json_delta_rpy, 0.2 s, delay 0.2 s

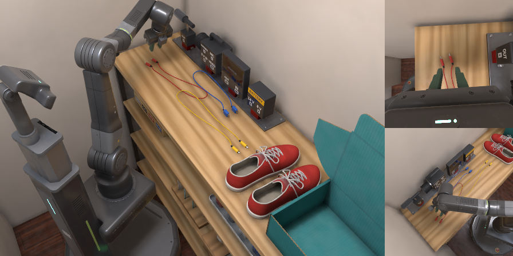R 541 138 114, 14 40 -91, 94 -34 0, 31. Camera -485 -848 1110, 54 42 -73, 59 -81 -3

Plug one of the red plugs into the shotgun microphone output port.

{"arm": {"position": {"x": 7.3, "y": 15.2, "z": -9.1}, "rotation": {"roll": 1.6, "pitch": -0.3, "yaw": 4.3}}}
